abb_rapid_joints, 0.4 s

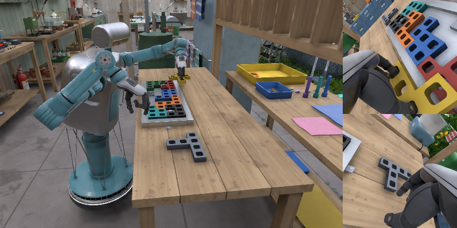R joints 144 100 -83 123 88 -97 31, 417 -460 990, 0 0 -100, 99 -17 0, 25, tips 15 19 124, 15 75 126, 6 43 74. L joints 112 45 -73 98 109 -75 -22, 554 136 937, 1 0 -100, -24 97 0, 36, tips 15 -12 125, 16 -82 125, 6 -45 63. Torso joints 121. Base. Camera 617 -1266 1380, -8 89 -44, 100 9 -1
T_ROB_R: MoveAbsJ [144.4,99.6,-83.0,123.2,88.0,-97.4,31.2], vmax, fine, tool0;
T_ROB_R: g_MoveTo 25.3;
T_ROB_R: Set_thumb [14.9,18.8,124.1];
T_ROB_R: Set_index [15.3,74.8,125.9];
T_ROB_R: Set_middle [6.2,43.4,73.8];
T_ROB_L: MoveAbsJ [112.2,45.3,-72.9,98.0,108.7,-74.5,-21.8], vmax, fine, tool0;
T_ROB_L: g_MoveTo 36.0;
T_ROB_L: Set_thumb [15.2,-12.1,124.5];
T_ROB_L: Set_index [15.7,-81.7,125.5];
T_ROB_L: Set_middle [6.5,-44.5,63.1];
Set_torso [121.0];
Set_base [0.0,0.0,0.0];

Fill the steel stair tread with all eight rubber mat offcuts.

T_ROB_R: MoveAbsJ [144.3,99.7,-83.2,123.3,87.9,-97.2,31.2], vmax, fine, tool0;
T_ROB_R: g_MoveTo 25.5;
T_ROB_R: Set_thumb [15.1,19.2,124.1];
T_ROB_R: Set_index [15.2,74.5,125.9];
T_ROB_R: Set_middle [6.2,43.5,74.0];
T_ROB_L: MoveAbsJ [113.6,42.6,-73.2,115.1,104.1,-69.4,-3.1], vmax, fine, tool0;
T_ROB_L: g_MoveTo 21.4;
T_ROB_L: Set_thumb [16.2,-28.1,122.6];
T_ROB_L: Set_index [16.9,-65.8,123.7];
T_ROB_L: Set_middle [6.5,-44.6,63.0];
Set_torso [122.5];
Set_base [0.0,-0.1,0.0];
